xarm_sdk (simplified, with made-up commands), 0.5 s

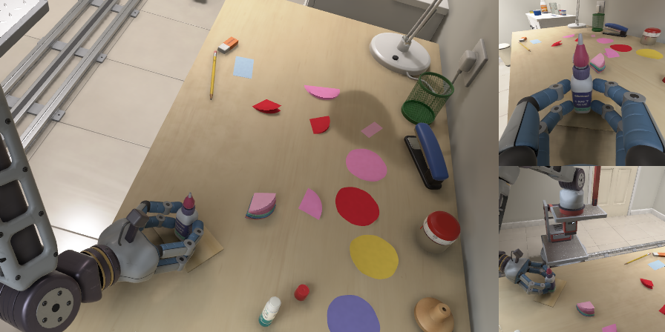R 880 -239 41, 46 82 -34, 87 -49 0, 28, tips 19 -22 147, 18 22 147, -18 21 147, -18 -21 147. Camera 967 -623 678, -1 65 -76, 96 23 18
arm.set_servo_cartesian([880.2, -239.3, 41.2, 179.5, -70.1, 60.9])
arm.set_gripper_position(187)
arm.move_thumb(18.5, -21.6, 146.8)
arm.move_index(18.4, 22.2, 147.1)
arm.move_middle(-18.4, 20.8, 146.6)
arm.move_ring(-18.4, -20.8, 146.8)

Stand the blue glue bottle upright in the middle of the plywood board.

arm.set_servo_cartesian([874.0, -249.7, 47.2, 179.6, -70.0, 60.8])
arm.set_gripper_position(300)
arm.move_thumb(18.5, -31.7, 146.9)
arm.move_index(18.4, 31.8, 147.1)
arm.move_middle(-18.4, 32.0, 146.7)
arm.move_ring(-18.4, -31.5, 146.4)
